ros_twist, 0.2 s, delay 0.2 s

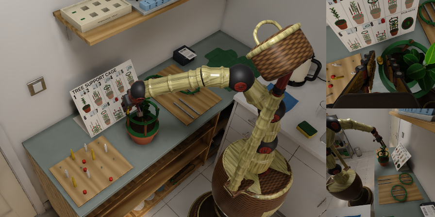R 543 464 280, 50 -3 -87, -9 -100 -1, 25. Camera -411 935 1463, 54 -39 -75, -53 -85 6

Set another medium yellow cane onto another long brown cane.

twist: {linear: {x: -0.057, y: 0.070, z: -0.024}, angular: {x: 0.01, y: -0.02, z: 0.46}}
gripper: {position: 0.025}
